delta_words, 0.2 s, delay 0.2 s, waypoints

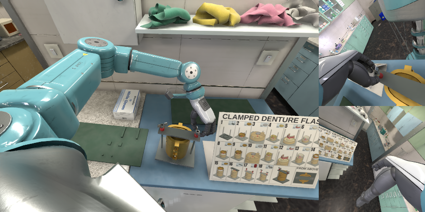R 505 90 -209, 0 100 0, 64 0 77, 96, tips 15 -12 123, 21 106 124, 4 106 125. L 152 437 320, 0 100 0, -66 0 75, 22, tips 16 -28 124, 24 -65 126, 6 -66 125. Base. Head 40 44. Camera 638, 0 70 72, 100 0 0

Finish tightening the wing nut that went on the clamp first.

R right 0 tipaway 0t500500500 L right 1 down 1 near 2 cw 29 close 1t500499500i500500500m500501500 B500500500
